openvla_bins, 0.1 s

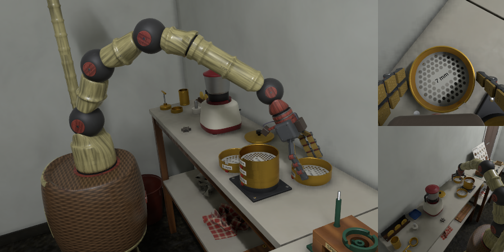R 386 133 1043, 49 87 8, -52 37 -77, 132. Base. Camera 574, -10 -93 -36

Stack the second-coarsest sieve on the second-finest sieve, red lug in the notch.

128 129 128 128 128 128 254 128 128 128
